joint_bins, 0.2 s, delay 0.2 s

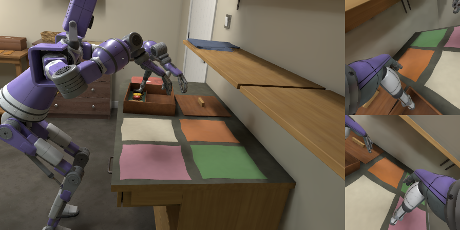R joints 127 71 -66 115 77 -87 42, 515 -293 223, 0 0 -100, 100 0 0, 96, tips 15 -12 123, 21 106 124, 4 106 125, -13 107 122. L joints 120 22 -73 84 67 -68 34, 631 -35 154, 1 -11 -99, -87 50 -6, 96, tips 15 12 123, 21 -103 125, 4 -106 126, -13 -107 121. Torso joints 313. Base. Camera 436 -1433 585, 13 92 -38, 99 -11 9

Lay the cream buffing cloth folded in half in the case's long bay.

121 133 126 133 124 135 129 218 128 129 128 128 124 128 128 125 128 128 128 128 130 124 124 141 115 114 159 231 128 119 130 128 131 129 128 128 128 128 131 128 128 128 128 128
